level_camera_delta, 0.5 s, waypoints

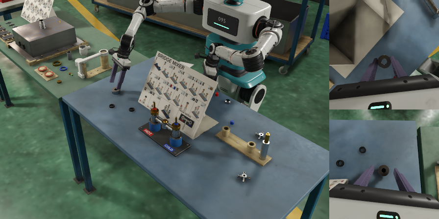R -282 1108 1692, -30 93 -19, -54 0 84, 73. L 198 1102 1617, -24 97 0, -5 -1 100, 48. Base. Camera 1168, 0 61 79, 100 0 0

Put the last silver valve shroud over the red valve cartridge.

R500500500 L497304491500499500489
